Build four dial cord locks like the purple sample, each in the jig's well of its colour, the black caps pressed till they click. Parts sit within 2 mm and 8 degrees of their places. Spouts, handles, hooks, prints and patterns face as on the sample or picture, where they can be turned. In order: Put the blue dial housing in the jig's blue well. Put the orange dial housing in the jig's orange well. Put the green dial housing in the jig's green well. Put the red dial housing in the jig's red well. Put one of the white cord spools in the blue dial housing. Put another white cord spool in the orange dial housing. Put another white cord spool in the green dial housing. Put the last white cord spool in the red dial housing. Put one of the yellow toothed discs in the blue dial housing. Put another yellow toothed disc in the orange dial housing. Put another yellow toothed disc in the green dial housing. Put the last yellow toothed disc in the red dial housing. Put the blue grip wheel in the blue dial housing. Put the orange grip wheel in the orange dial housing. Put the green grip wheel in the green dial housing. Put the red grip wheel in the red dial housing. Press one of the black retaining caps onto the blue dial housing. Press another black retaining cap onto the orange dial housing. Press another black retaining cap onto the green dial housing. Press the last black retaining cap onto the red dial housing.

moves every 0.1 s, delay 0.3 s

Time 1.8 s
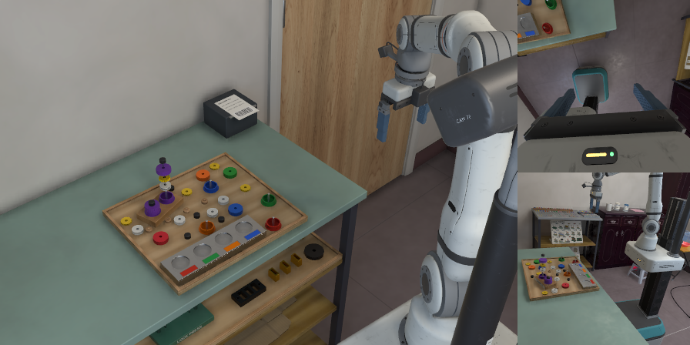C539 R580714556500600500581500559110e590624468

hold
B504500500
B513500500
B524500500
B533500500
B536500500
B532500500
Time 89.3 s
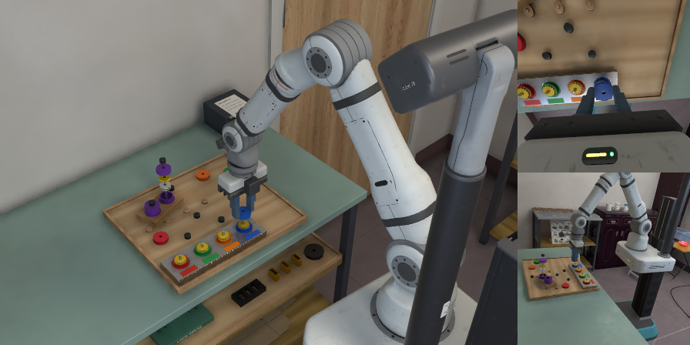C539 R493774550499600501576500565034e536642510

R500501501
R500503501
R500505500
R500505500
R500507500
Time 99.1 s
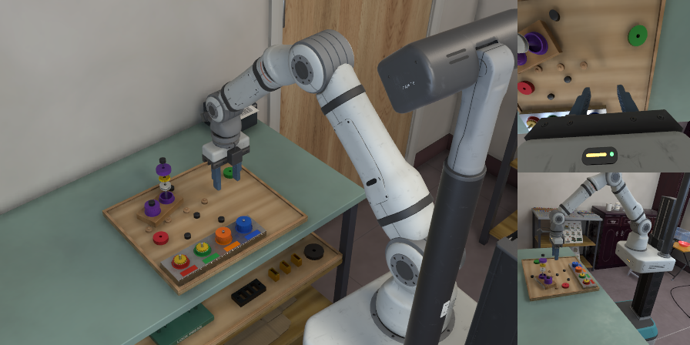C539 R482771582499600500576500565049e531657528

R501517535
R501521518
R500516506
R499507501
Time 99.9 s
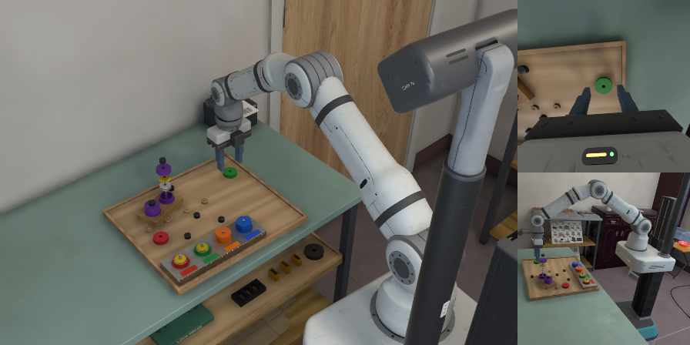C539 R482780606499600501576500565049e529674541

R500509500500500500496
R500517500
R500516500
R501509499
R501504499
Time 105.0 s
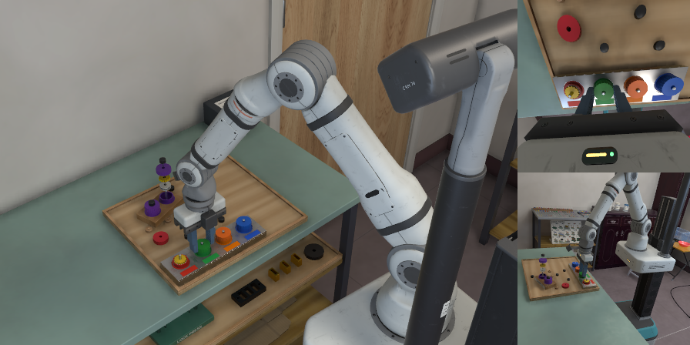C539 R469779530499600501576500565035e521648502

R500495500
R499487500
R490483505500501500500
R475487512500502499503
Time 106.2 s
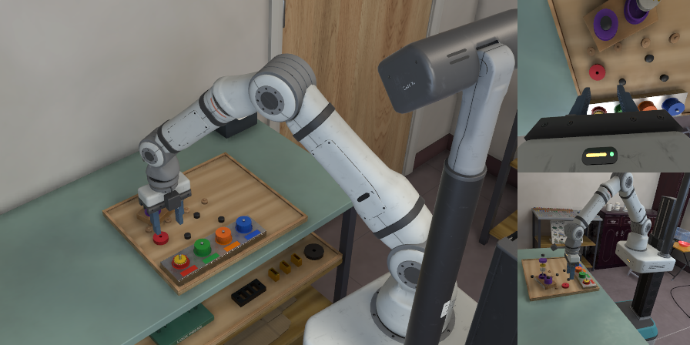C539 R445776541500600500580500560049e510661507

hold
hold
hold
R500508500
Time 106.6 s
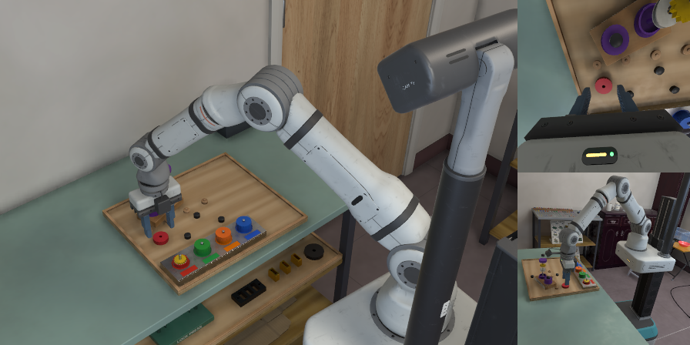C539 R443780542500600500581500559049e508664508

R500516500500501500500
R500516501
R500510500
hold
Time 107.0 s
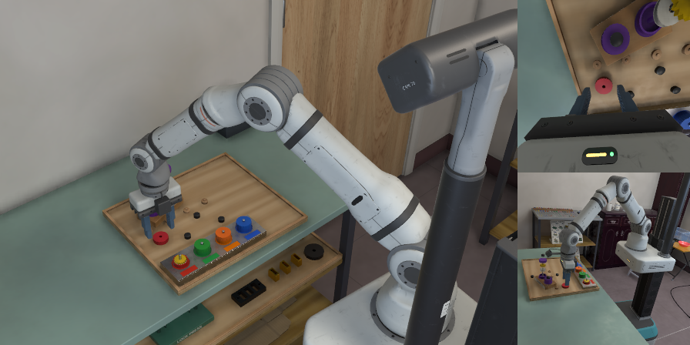C539 R443782542500600500581500558049e507666508

R500501500
R500500500500500500480
hold
hold
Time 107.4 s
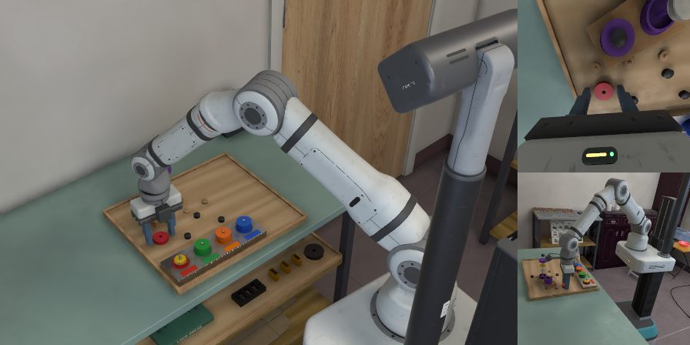C539 R443786542500600500582500558049e506667509

hold
hold
hold
R501498500500500500495
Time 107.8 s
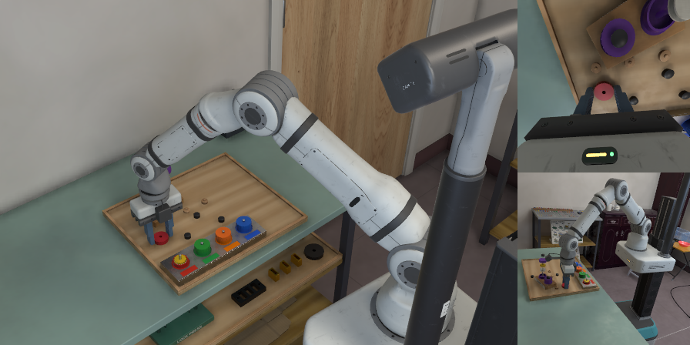C539 R443786542500600500582500558034e506667509

R501488499
R503478495
R511473482
R520474469
R525482461
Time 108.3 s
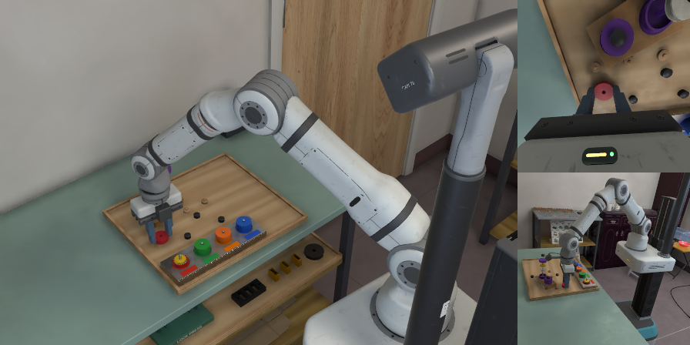C539 R443783542500600500582500558033e508664508

R526492460500500500500
R521498466
R515499476
R508500488
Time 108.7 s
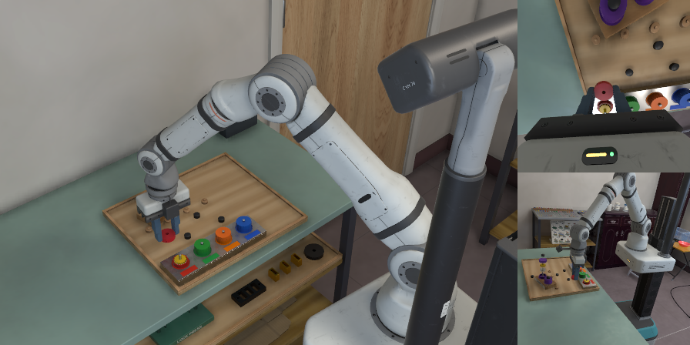C539 R452774528499600501582500558033e516651498

hold
hold
hold
R500502500
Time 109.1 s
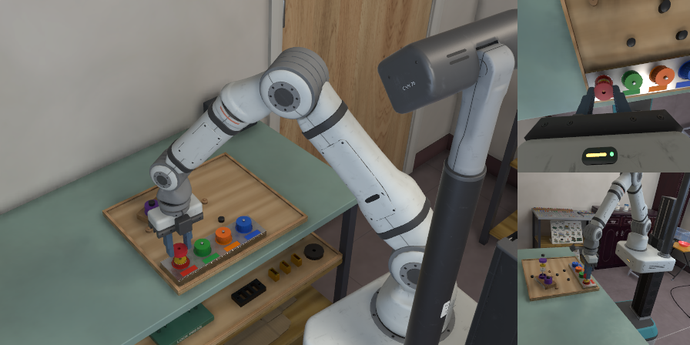C539 R458774520500600501582500558033e518648495

R500504500
R500504500
R500505500
R500508500
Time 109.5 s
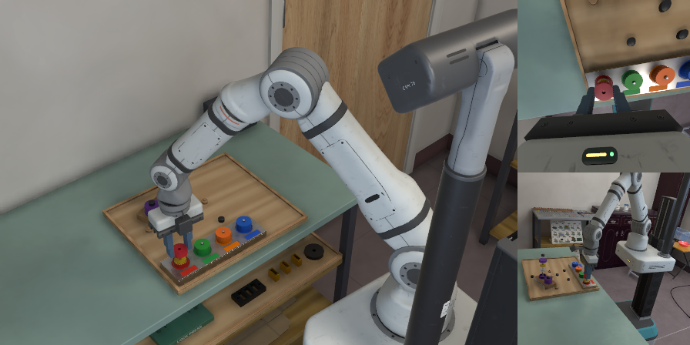C539 R457774520500600500582500558033e517648495

R500510500
R500508500
R500506500
hold
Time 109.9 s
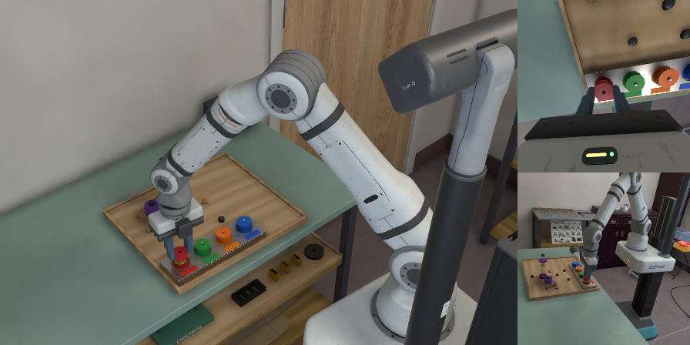C539 R457777520500600500582500558033e516650496

hold
hold
R500500500500500500511
hold
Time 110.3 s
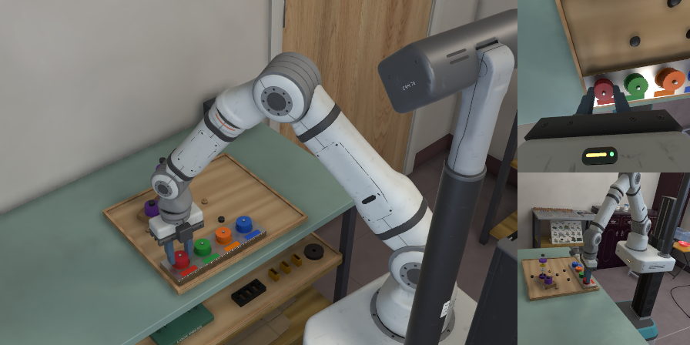C539 R457779520500600500582500558033e515651496

hold
hold
R500498500
R500487502
R501477507500500500484
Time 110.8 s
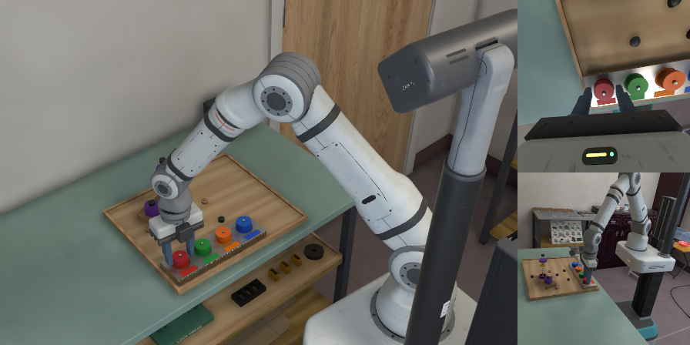C539 R457779520500600500582500558044e515651496

R502480526
R503490544
R503502552
R503511548
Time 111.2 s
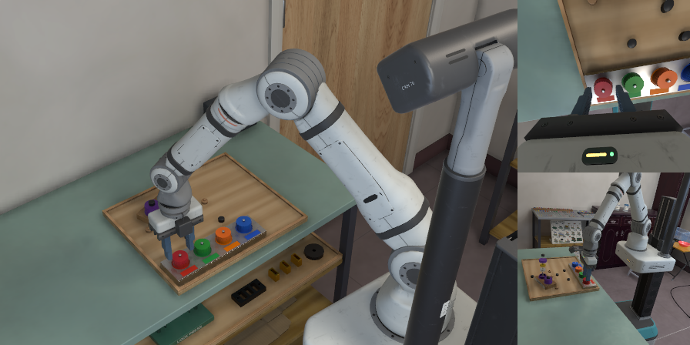C539 R458773522500600501581500558044e518648497

R503519531
R501522514
R500514503
hold
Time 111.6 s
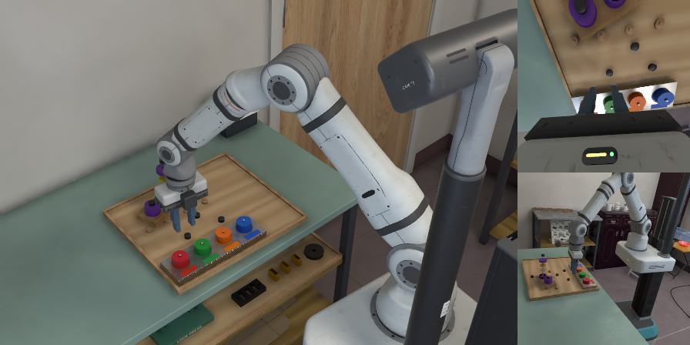C539 R459775543500600500582500558028e517654508

hold
R500500500
R500500500
R500504500
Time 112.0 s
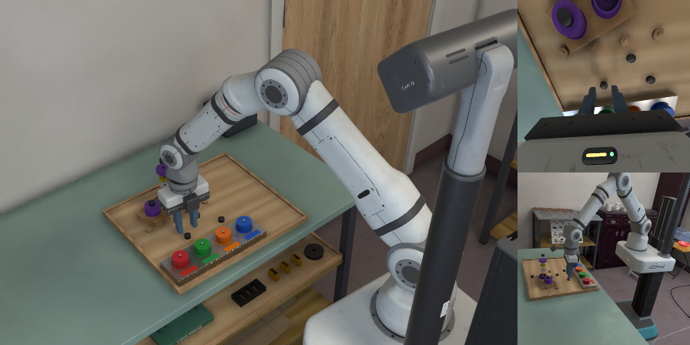C539 R459780545500600500582500558028e516656509

R500512500
R500517500
R500513500
R500506500
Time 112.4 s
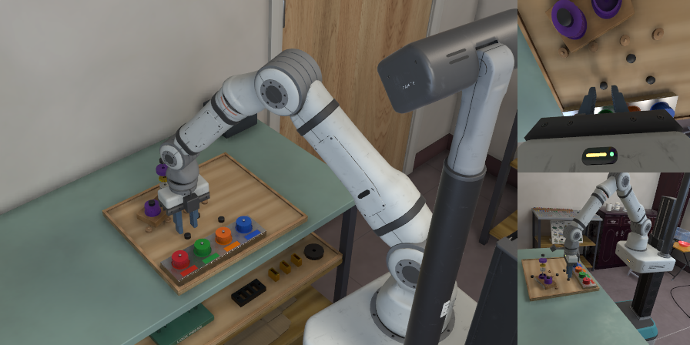C539 R459782545500600500582500558028e515658510

hold
R501501500
R501500500500500500472
R500500500
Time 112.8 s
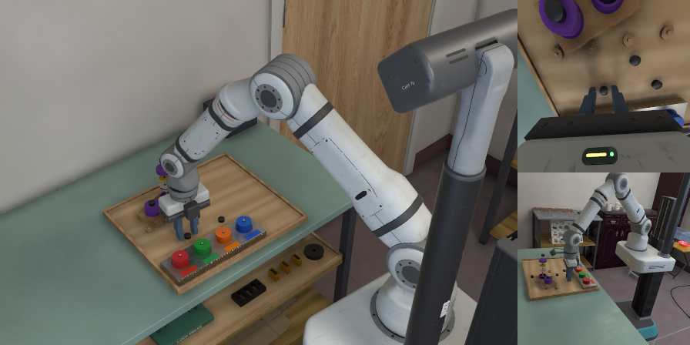C539 R459786545500600500582500558028e514660511

hold
hold
hold
hold
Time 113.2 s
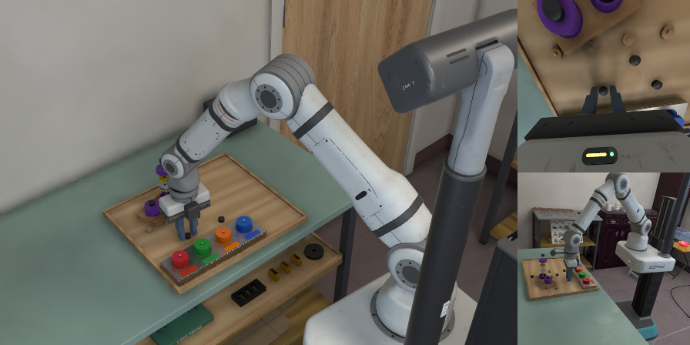C539 R459786545500600500582500558016e513660511

R500498500
R501489500
R505480500
R518474502
R531474504
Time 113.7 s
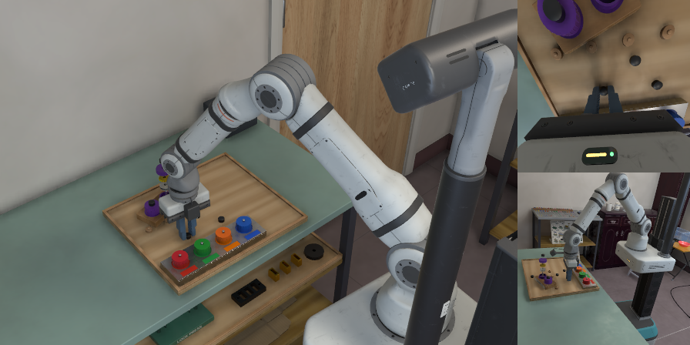C539 R459786545500600500582500558015e514659511

R541481505
R546491506
R547497506
R545499506
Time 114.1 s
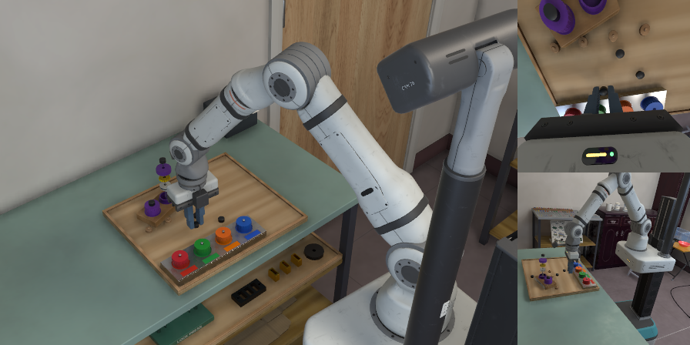C539 R468775546499600501582500558015e524649509

R536500504
R525500503
R512500502
hold
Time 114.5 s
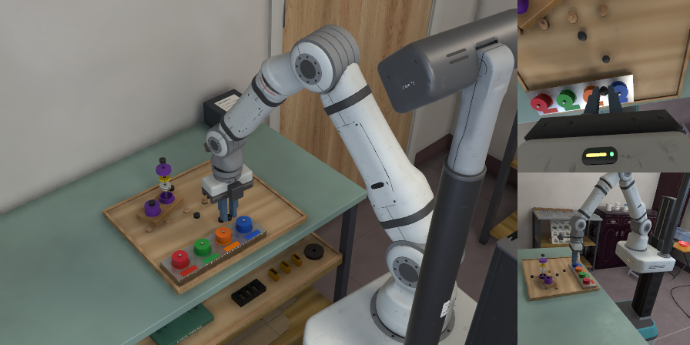C539 R488774549499600500582500558015e534643510

hold
hold
R500501500
R500503500
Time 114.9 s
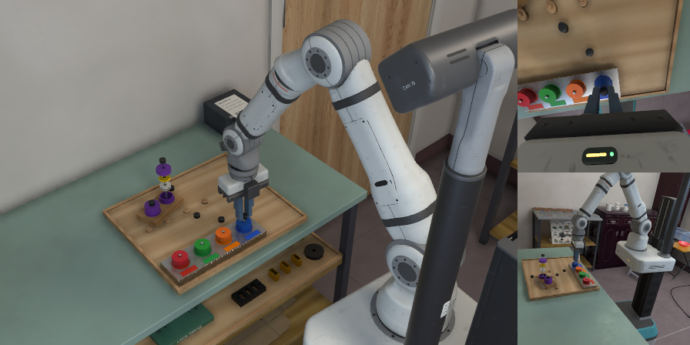C539 R493774550500600501582500558015e536642510

R500504500
R500505500
R500504500
R500503500
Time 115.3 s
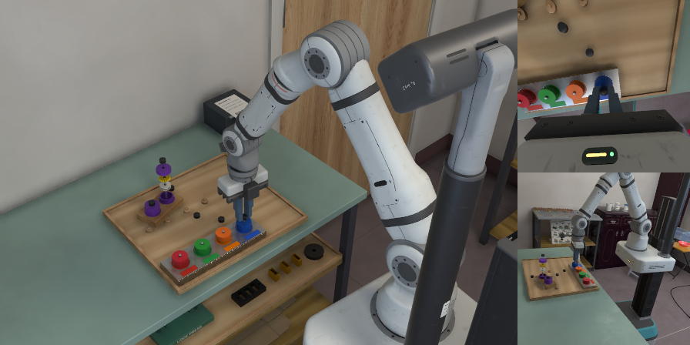C539 R493775550500600500582500558015e535643511

hold
hold
R500503500
R500506500
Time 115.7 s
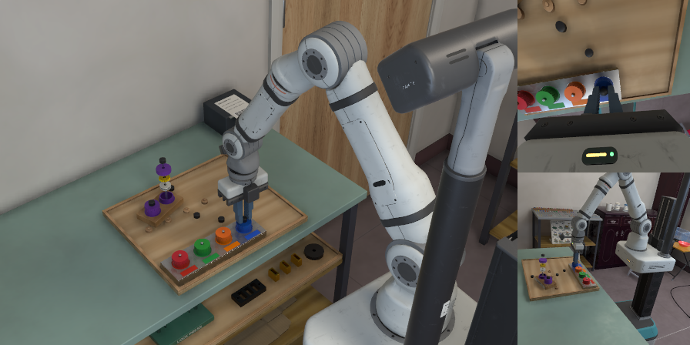C539 R493776550500600501582500558015e535644511

R500509500
R500512500
R500515500
R500518500
hold
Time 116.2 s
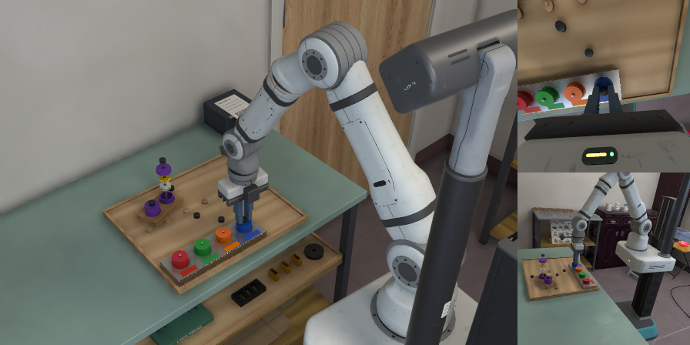C539 R493777550500600501582500558015e534644512

hold
R500514500
R500511500
R500507500
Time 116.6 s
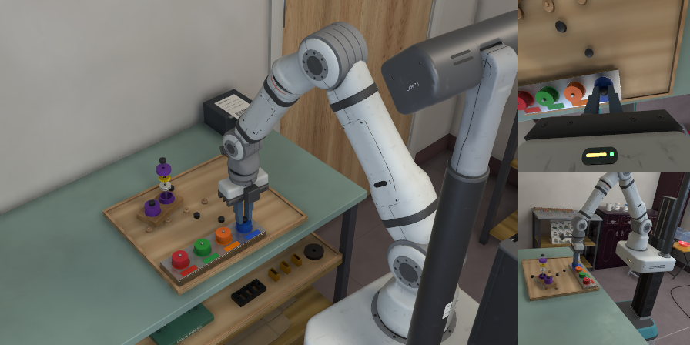C539 R493777550499600501582500558015e534644512

R500505500
R500504500
hold
hold
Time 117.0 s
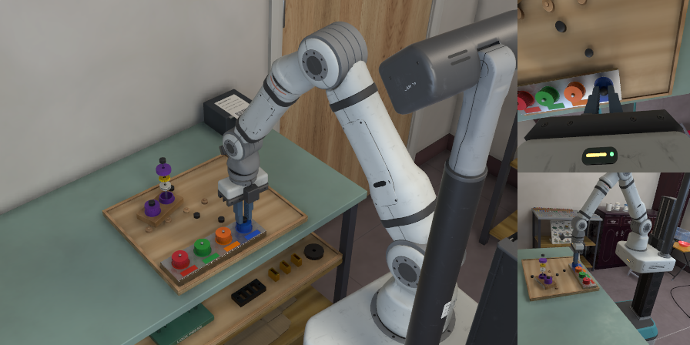C539 R493777550500600501582500558015e534644511

R500501500
R500497500
R500497500
hold
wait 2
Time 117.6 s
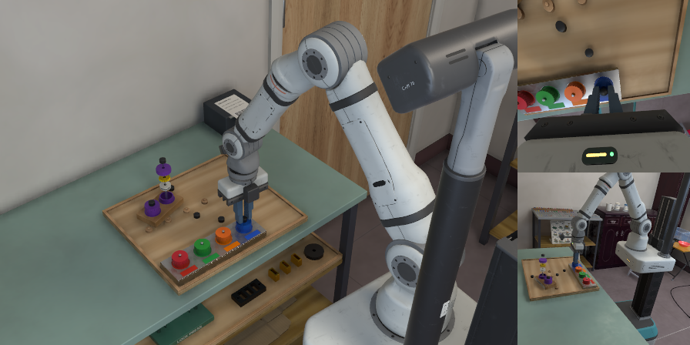C539 R493776550500600500582500558015e535643511

R500501500
R500503500500500500511
hold
hold
hold
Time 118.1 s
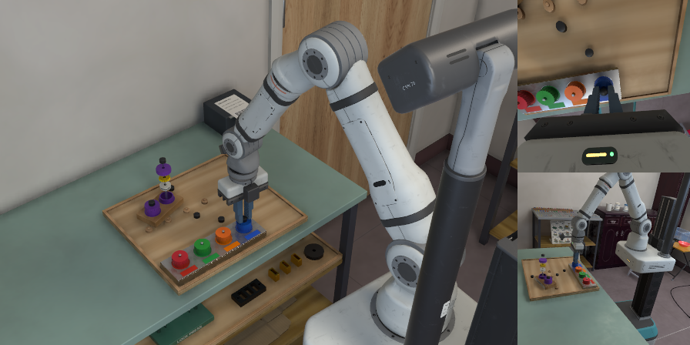C539 R493777550500600500582500558015e534644511

R500498500
R499490501
R495482503
R483481512
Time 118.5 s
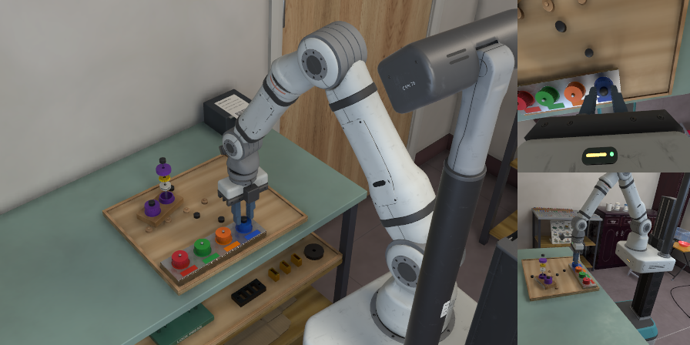C539 R493777550500600500582500558026e535644511

R472489521500500500503
R470507523
R475522518
R485526511
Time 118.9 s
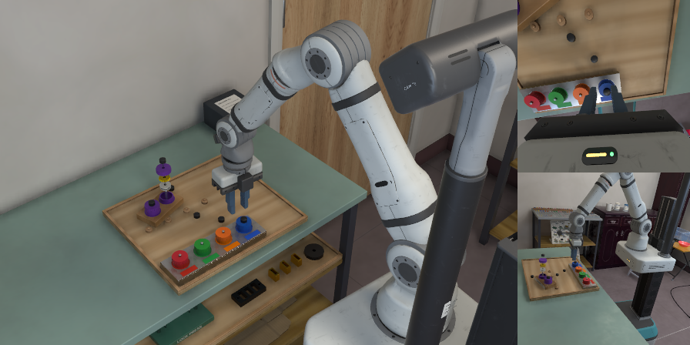C539 R486770555500600501582500558026e534644511

R494521504
R499511500
hold
R500501500
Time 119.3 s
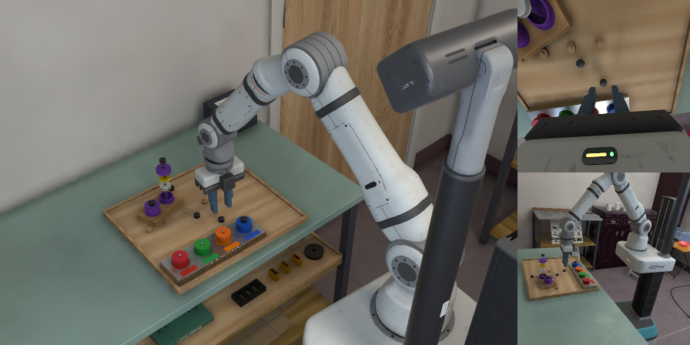C539 R479779560500600500582500558029e526653517

hold
R500501500
R500508500
R501516500
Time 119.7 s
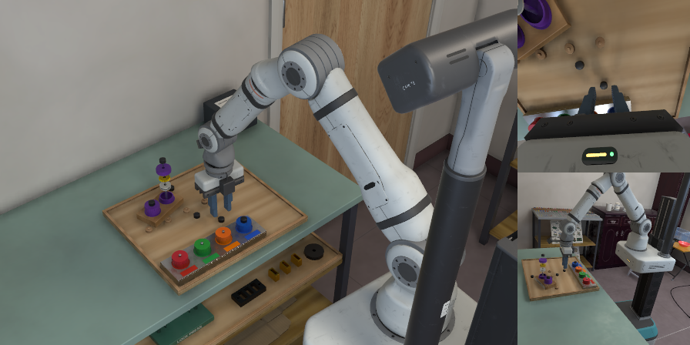C539 R478780560500600501582500558029e526653518

R500515500
R500510499
hold
R500501500
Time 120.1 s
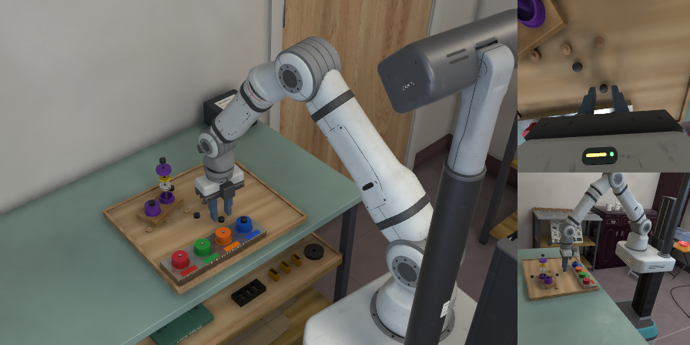C539 R479785560500600500582500558029e524656519

R500500500500499500471
R501500500
hold
hold
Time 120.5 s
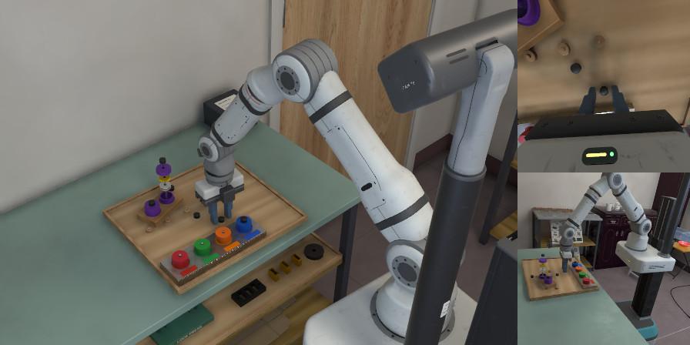C539 R478787560500600501581500558029e524657520

hold
hold
R500498500
R500490499
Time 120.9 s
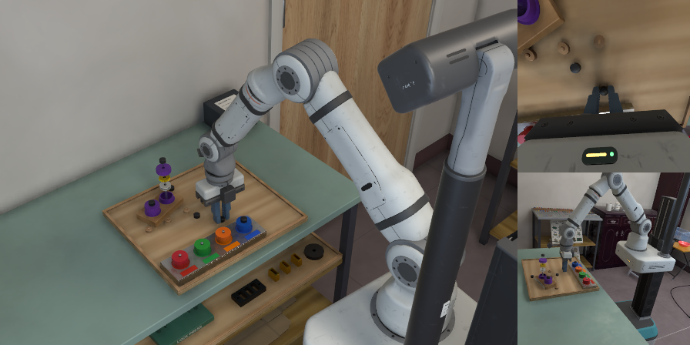C539 R479787560500600501581500559015e524657520

R500481496
R502475485
R503475474
R504481465
R505489462
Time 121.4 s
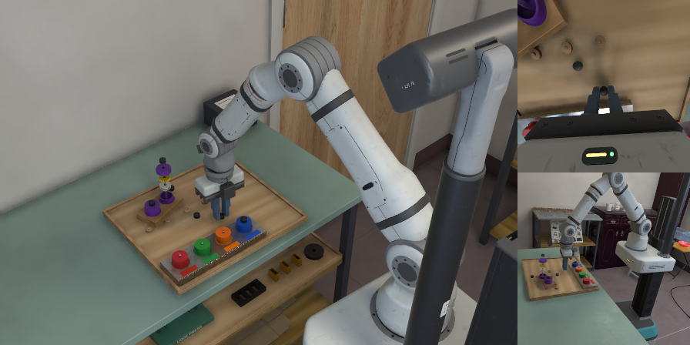C539 R479781559500600501581500559015e527652516

R504496468
R503499478
R502500489
hold
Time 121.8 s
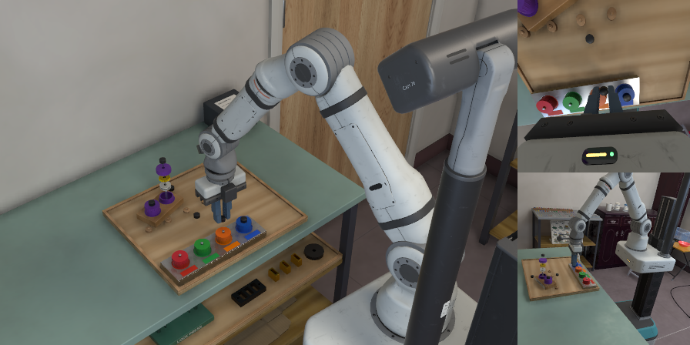C539 R481774544500600501581500559015e530644506

hold
hold
R500502500
R500504500
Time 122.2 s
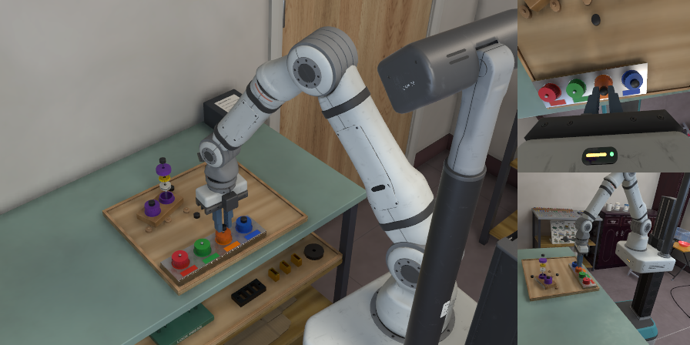C539 R481774540500600501581500559015e530643505

R500504500
R500504500
R500504499
R500504500
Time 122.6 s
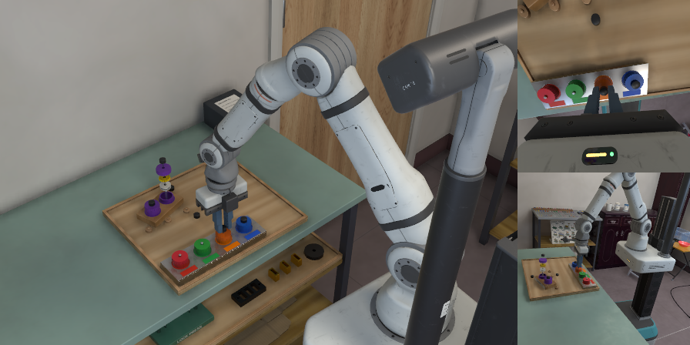C539 R481775540500600500581500559015e529644506

R500502500
hold
hold
R500503500
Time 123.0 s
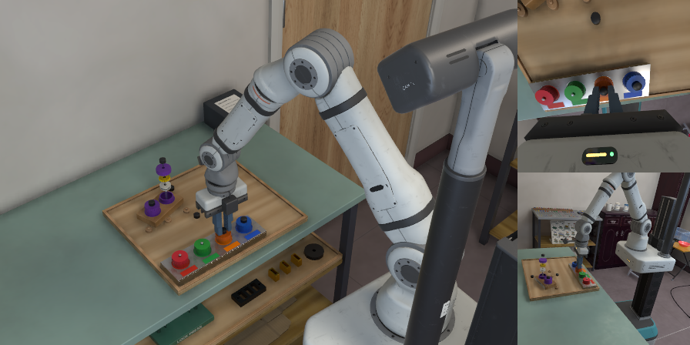C539 R481777540500600501581500559015e528645506

R500506500
R500509500
R500511500
R500515500
R500518500
R500518500500500500500
